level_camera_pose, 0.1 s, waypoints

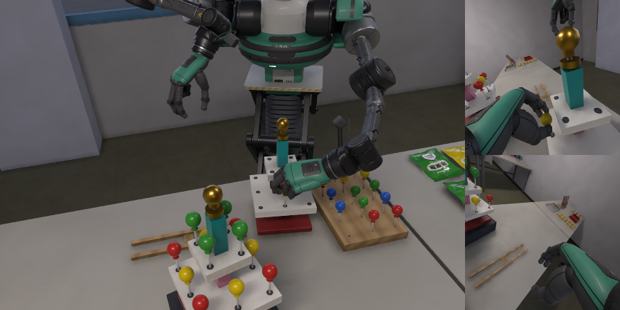R -126 431 860, 5 100 -7, -84 0 -54, 45, tips 15 17 125, 23 77 125, 7 77 125, -10 41 66, -22 39 59. L 100 593 721, -28 89 37, 96 23 17, 21, tips 16 -28 125, 25 -64 126, 6 -64 125, -10 -43 57, -22 -42 51. Base. Camera 754, -3 56 83, 100 6 0
R469608465505600493416500446045t500500500i500500500m500500500r500500500l500500500 L525648430472589537596523517021t500500500i500500500m500500500r500500500l500500500 B500500500

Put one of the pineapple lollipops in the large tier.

R469608465504600493416500447045m500499500 L525645430472589537596523516027t500504500i499496500m500495500l500501500
